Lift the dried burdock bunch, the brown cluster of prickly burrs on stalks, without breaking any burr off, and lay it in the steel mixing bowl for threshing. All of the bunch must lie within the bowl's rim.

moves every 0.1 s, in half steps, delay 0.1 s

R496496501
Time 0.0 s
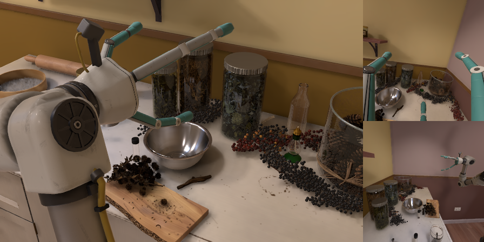C532 R504564397558507581575534444175t500404700i583548700m417548700e487633298

R500496510498500500500t500506500i495497500m505497500
R505494526496500499500t500512500i490494500m510494500
R510492549490502498500t500512500i490494500m510494500
R515490573486502497500t500511500i491495500m509495500
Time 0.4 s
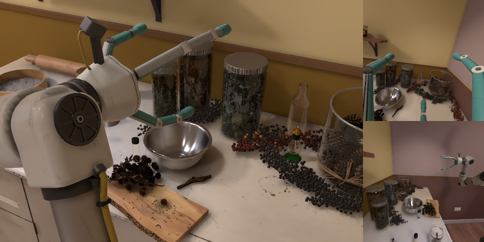C532 R505564400558508581575533443157t500416700i573542700m427542700e488629296

R514494579484502497500t500511500i490495500m510495500
R509498572486502499500t500505501i493496501m507496501
R504502560488502499500t500520502i475485502m525485502
R500502549490502500500t500502499i499499499m501499499e501412476
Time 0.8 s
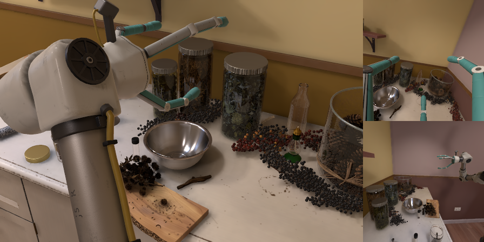C532 R508565411559514580575528440126t500429701i559534701m441534701e490608289

R498504547490500498500t500511500i487492500m513492500e508438502
R501504545490500498500t500491498i511507498m489507498
R499506553490500500500t500494499
R491518572484502499500
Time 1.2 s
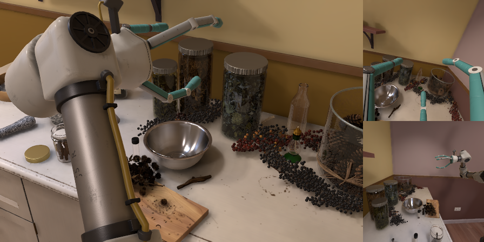C532 R508566416559517579575524438121t500431700i557533700m443533700e491601289

R478534595478504497500e576508659
R459552608470504496500e572496681
R442568610466506495500e561490683
R428578599466506495500e543486673
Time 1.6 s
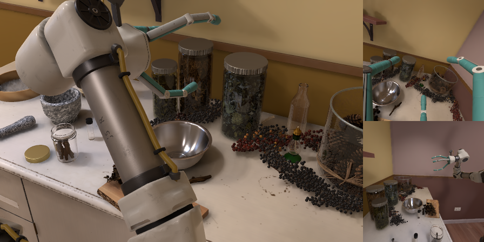C532 R506572429561526575574517435134t500427699i563537699m437537699e503603312

R418588587468506495500e527470649
R412594575470504496500e515448622
R409600564470504496500e508428606
R409604552472504496500e502420597
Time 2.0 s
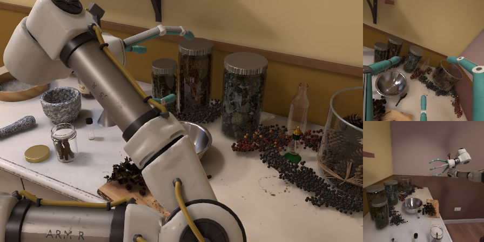C532 R495587443563536568572504431134t500427699i563537699m437537699e509599339

R408608546472504498500e494418603
R410612538472504498500e483416609
R409614534472504498500e473418617
R412616530472504498500e464418623
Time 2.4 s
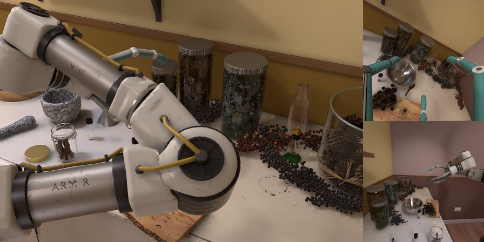C532 R482604450565545561571493430134t500427699i563537699m437537699e509586357

R413620524472504498500e452424629
R418622521472504498500e442426629
R422626518470504498500e431436631
R432626514470504498500e422440625
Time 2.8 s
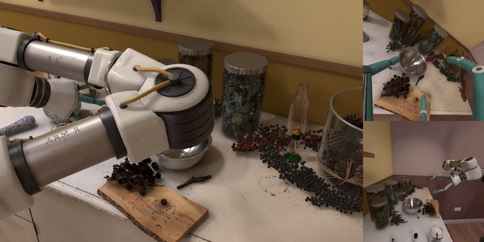C532 R467626453567553552569480430134t500427699i563537699m437537699e499571383

R442626512470504498500e416448617
R457616509472504498500e420450597
R474602507474504497500e428458579
R489582504478504497500e439460556
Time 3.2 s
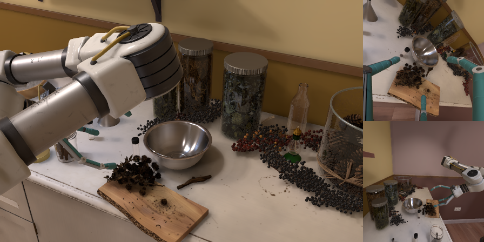C532 R461643455569558543567470432134t500427699i563537699m437537699e489565398

R499564504482502498500e453464537
R503540503486502499500e469472520
R502522500e484482509
R500508500
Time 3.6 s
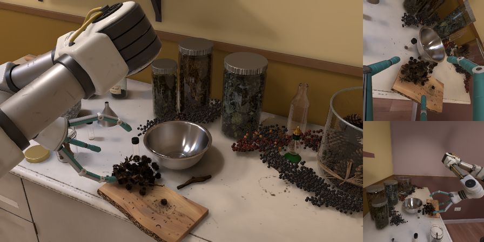C532 R460653455571561537566463435134t500427699i563537699m437537699e480559406

hold
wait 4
R494496501
hold
R494496501
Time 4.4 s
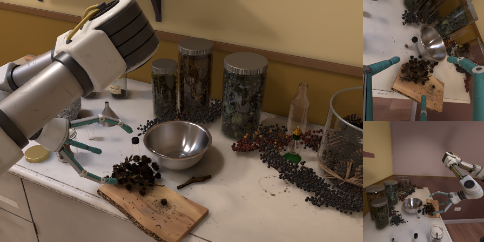C532 R461653455571561536566462435134t500427699i563537699m437537699e479558406

hold
hold
R503510503t500501500i499499500m501499500
R513522507502502502500
R526538512502506502500
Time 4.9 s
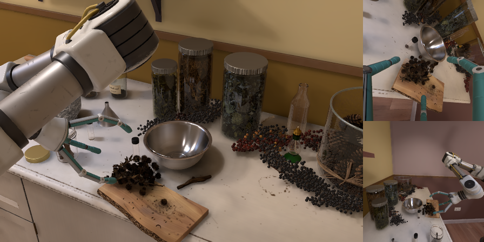C532 R460653455571561536566462435133t500427699i563537699m437537699e479558407

R538548514503510503500
R541548517502510502500
R541546519
R537538518
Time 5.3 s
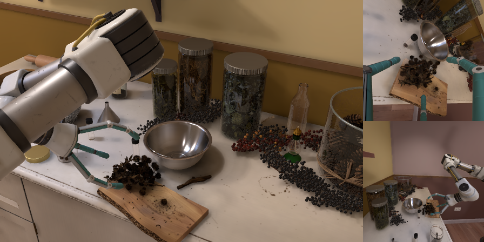C532 R466660457571562533564464432132t500427699i562536699m438536699e481563406

R532530515
R524522511
R516514510
R509508506
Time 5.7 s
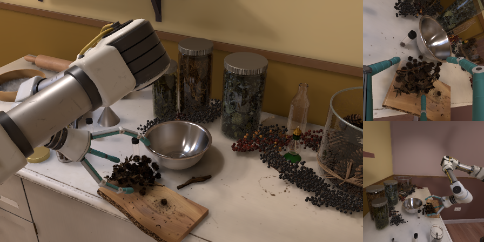C532 R471665459571562532563464431132t500428699i562536699m438536699e484566405

hold
hold
hold
hold
R498498500500496500500t500506500i495497500m505497500
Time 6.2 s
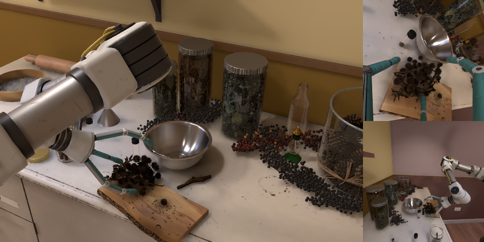C532 R473667460571562533563464431132t500428699i562536699m438536699e484567405

R498500500500492500500
R500500498500486498500t500506500i495497500m505497500
R502500498500480498500t500506500i495497500m505497500
R502500498498476498500t500506500i495497500m505497500
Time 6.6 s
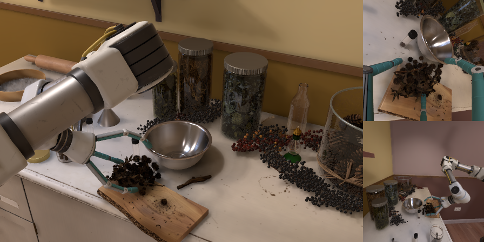C532 R473667460570562536566464434119t500434699i557533699m443533699e485567404

R502500498498474498500t500506500i495497500m505497500
R502500498498478498500t500506500i495497500m505497500
R502498500500484498500t500506500i495497500m505497500
Rt500506500i495497500m505497500
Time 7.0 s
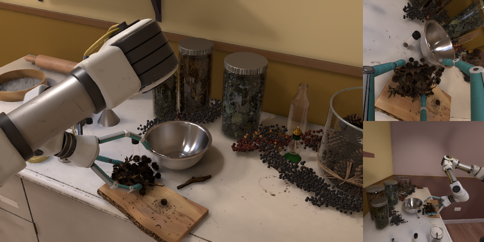C532 R473667460565562544573463443103t500443699i550529699m450529699e487564400

Rt500505500i495497500m505497500
Rt500505500i495497500m505497500
Rt500505500i496497500m504497500
Rt500505500i496497500m504497500
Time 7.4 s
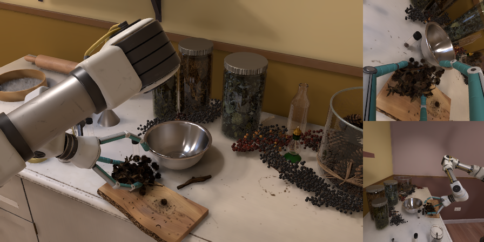C532 R474667461564561546575463445090t500449699i544525699m455526699e487564399

R496498499t500500501i496498500m500499500
Rt500499500i495498500
Ri496498500
Ri496498500
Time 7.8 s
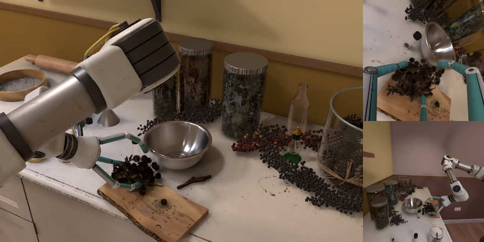C532 R474667460564561546575463445086t500449700i539523699m455525699e487564399

Ri496497500
Ri496497500
Ri496498500
Ri496498500
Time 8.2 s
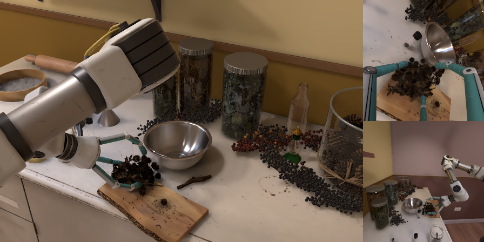C532 R474667460564561546575463445082t500449699i534519699m455525699e487564399

Ri496498500m500501500
Ri496498500
Ri496498500
Ri496498500
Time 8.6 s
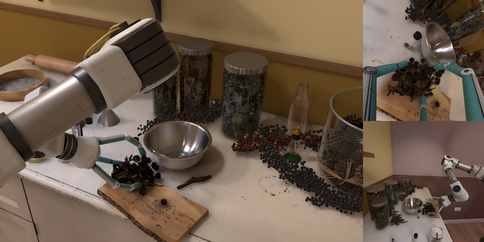C532 R474667460564561546575463445079t500449699i530517699m455526699e487564399

Ri496497500
Ri496497500
Ri496497500
Rt500502500i498499499m502499500
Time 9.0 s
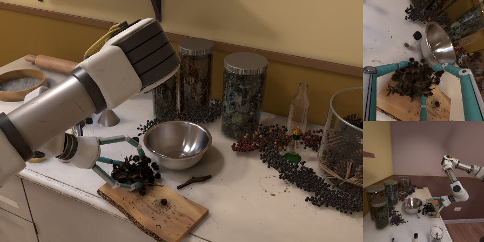C532 R474667460564561546575463445075t500449699i525514700m455526699e487564399

hold
R494494501
R490486500
R482478498t500501500i499500500
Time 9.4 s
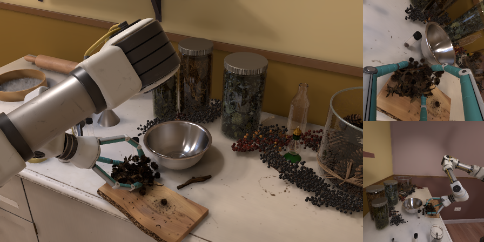C532 R473667460564561546575463445074t500450699i525514699m455526699e487564399

R476472497
R470464496
R467458493
R464450486e484464499
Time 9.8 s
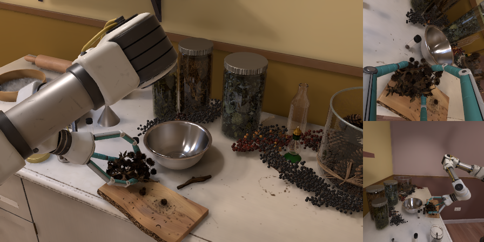C532 R470663460564561546575463445074t500450699i524514699m455526699e486562400

R463442482
R472430480
R485422483
R506418491
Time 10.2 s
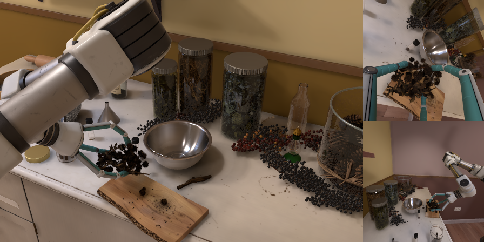C532 R466654457564561546575463445074t500450699i524514699m455526699e484556399

R522422501
R529432508
R529446510
R519466508
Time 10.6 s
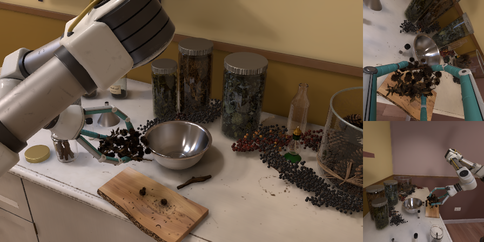C532 R469643457564561546575463445074t500450699i524514699m455526699e486548390

hold
R502492502
hold
R498496502
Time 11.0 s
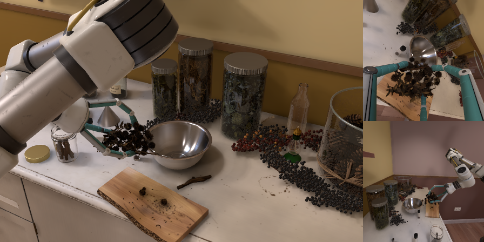C532 R471640458564561546575463445074t500450699i524514699m455526699e487546386

hold
R498498502
R506498511
R520500523498500500500
R538500543497500503500
R553502556495500505500e519512477
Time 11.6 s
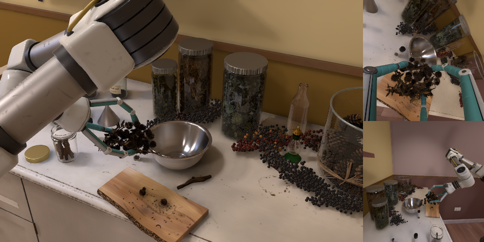C532 R472640459564561546575463445074t500450699i524514699m455526699e487546386

R563500569492498509500e522514472
R572498577489498512500e524518472
R575496581488498516500m502498500e525526477
R579498582486498519500e524530485
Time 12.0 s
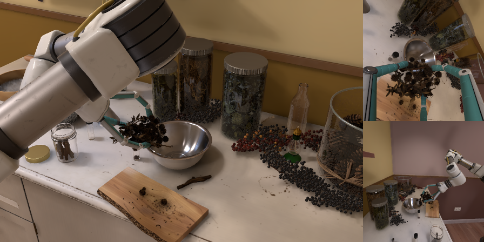C532 R481641468562565543576463446074t500450699i524514699m455526699e490548383

R579504582480498524500
R575512579480498526500
R561528568480498524500
R546540551486498519500
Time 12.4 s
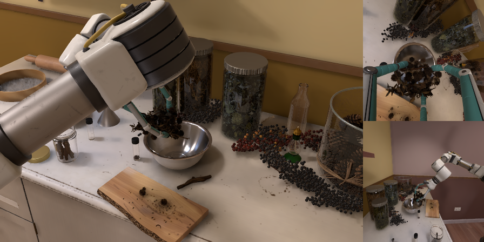C532 R492642480554576536580467450074t500450699i524514699m456526699e493553382

R526544532491498512500
R511540515
R501528506
R498514502
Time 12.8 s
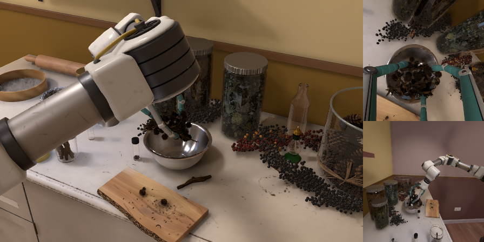C532 R498649486546583531583471453074t500450699i524514699m456526699e494560385

hold
hold
hold
R498504500
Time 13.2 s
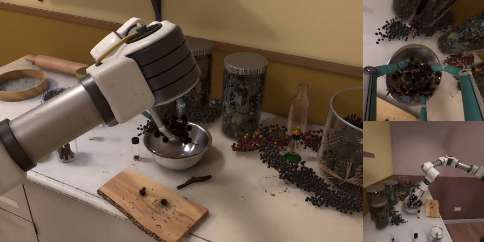C532 R498651487546583532583472453074t500450699i524514699m456526699e495561386

R498512500
R500520498
R502524498502500500500
R505522497
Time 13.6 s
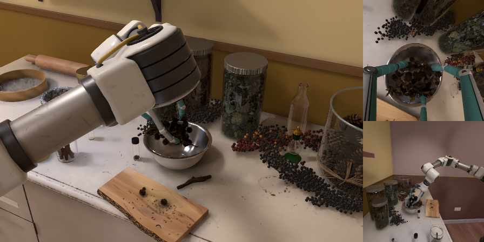C532 R499654487546583532583472453074t500450699i524514699m456526699e495562386

R505520497
R502516498
R502512500
R500508500
